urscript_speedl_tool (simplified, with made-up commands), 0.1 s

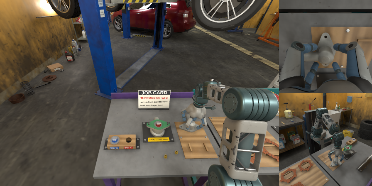R 335 645 517, 0 100 0, -69 0 -72, 74, tips 0 -47 157, 46 0 158, 0 46 157, -47 0 157. Base. Camera 1558, 0 61 79, 100 0 0

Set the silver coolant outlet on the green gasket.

speedl(in_tool([-0.003, 0.000, 0.023, 0.00, 0.00, 0.00]), a=5)
rq_move(136)
set_thumb([0.000, 0.000, 0.000])
set_index([0.000, 0.000, 0.000])
set_middle([0.000, 0.000, 0.000])
set_ring([0.000, 0.000, 0.000])
set_base([0.000, 0.000, 0.00])
